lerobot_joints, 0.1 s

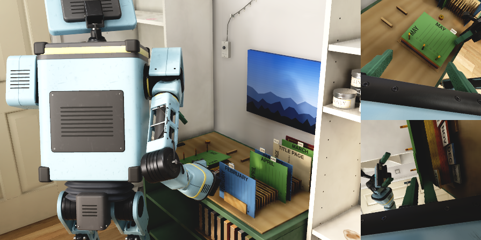R joints -42 -4 28 114 -51 53 145, 164 -320 65, 93 33 -15, -12 -10 -99, 12. L joints 82 -6 -86 74 -85 54 -44, 356 -246 177, -30 -65 -70, -91 41 1, 110. Torso joints 477. Base. Camera -1315 -407 817, 94 8 -34, 8 -100 -4
{"right_j1.pos": -42.3, "right_j2.pos": -3.9, "right_j3.pos": 28.2, "right_j4.pos": 113.5, "right_j5.pos": -50.8, "right_j6.pos": 52.7, "right_j7.pos": 145.0, "right_grip.pos": 11, "left_j1.pos": 82.5, "left_j2.pos": -6.1, "left_j3.pos": -85.6, "left_j4.pos": 74.4, "left_j5.pos": -84.7, "left_j6.pos": 54.1, "left_j7.pos": -44.4, "left_grip.pos": 100, "t1.pos": 477.1, "forward.pos": 0.0, "left.pos": 0.0, "turn_left.pos": 0.0}

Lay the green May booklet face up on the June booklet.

{"right_j1.pos": -45.1, "right_j2.pos": -1.0, "right_j3.pos": 26.3, "right_j4.pos": 113.7, "right_j5.pos": -52.1, "right_j6.pos": 57.8, "right_j7.pos": 144.8, "right_grip.pos": 11, "left_j1.pos": 82.6, "left_j2.pos": -6.1, "left_j3.pos": -85.6, "left_j4.pos": 74.6, "left_j5.pos": -84.8, "left_j6.pos": 54.1, "left_j7.pos": -44.3, "left_grip.pos": 100, "t1.pos": 476.6, "forward.pos": -0.1, "left.pos": 0.0, "turn_left.pos": 0.0}
